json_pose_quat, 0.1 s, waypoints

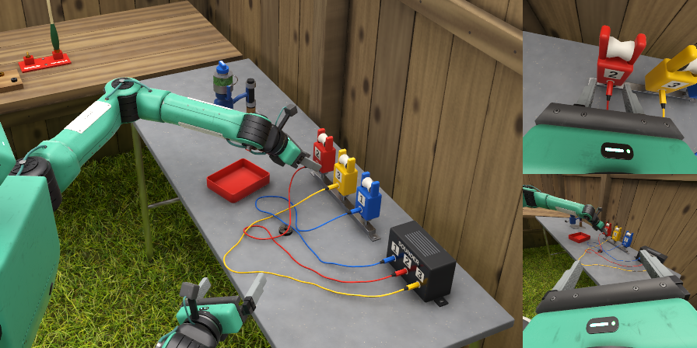R 536 -37 210, 31 95 -7, 89 -26 37, 110. L 696 570 79, 69 35 -64, 46 -89 1, 50. Base. Camera 633 -1029 1153, -3 82 -57, 100 4 0
{"right": {"position": [0.536, -0.037, 0.210], "rotation": [0.289, -0.499, -0.536, -0.617], "gripper": 0.110}, "left": {"position": [0.696, 0.570, 0.079], "rotation": [0.096, -0.879, -0.215, -0.414], "gripper": 0.050}, "base": [0.000, 0.000, 0.000]}

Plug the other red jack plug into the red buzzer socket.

{"right": {"rotation": [0.289, -0.498, -0.536, -0.617]}, "left": {"position": [0.654, 0.548, 0.125], "rotation": [0.097, -0.880, -0.213, -0.414]}}
